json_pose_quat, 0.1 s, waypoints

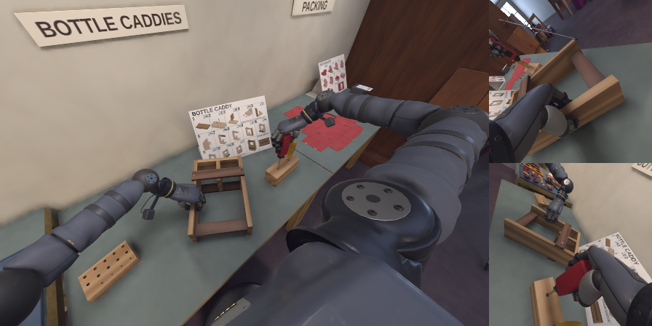R 399 -505 221, 1 12 -99, 61 79 11, 29, tips -12 25 119, 22 64 124, 7 74 126, -12 70 123, -27 68 109. L 478 -101 74, 4 -3 -100, 53 85 0, 13, tips 15 -32 124, 21 -59 125, 4 -60 126, -12 -61 122, -28 -60 109. Base. Head -40 47. Camera 111 -52 672, 52 -44 -73, -64 -76 0
{"right": {"position": [0.399, -0.505, 0.221], "rotation": [0.014, -0.322, -0.945, -0.061], "gripper": 0.029, "thumb": [-0.012, 0.025, 0.119], "index": [0.022, 0.064, 0.124], "middle": [0.007, 0.074, 0.126], "ring": [-0.012, 0.070, 0.123], "little": [-0.027, 0.068, 0.109]}, "left": {"position": [0.478, -0.101, 0.074], "rotation": [0.025, 0.277, 0.961, -0.006], "gripper": 0.013, "thumb": [0.015, -0.032, 0.124], "index": [0.021, -0.059, 0.125], "middle": [0.004, -0.060, 0.126], "ring": [-0.012, -0.061, 0.122], "little": [-0.028, -0.060, 0.109]}, "base": [0.000, 0.000, 0.000], "head": [-0.701, 0.820]}

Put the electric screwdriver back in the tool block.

{"right": {"position": [0.399, -0.506, 0.219], "rotation": [0.013, -0.322, -0.945, -0.061], "gripper": 0.014, "thumb": [0.002, 0.054, 0.112], "index": [0.021, 0.050, 0.119], "middle": [0.006, 0.062, 0.122], "ring": [-0.011, 0.066, 0.122], "little": [-0.027, 0.069, 0.109]}, "left": {"position": [0.478, -0.101, 0.075], "rotation": [0.024, 0.268, 0.963, -0.008], "gripper": 0.000, "thumb": [0.017, -0.051, 0.118], "index": [0.021, -0.049, 0.122], "middle": [0.004, -0.055, 0.124], "ring": [-0.012, -0.059, 0.121], "little": [-0.028, -0.058, 0.109]}, "head": [-0.692, 0.820]}
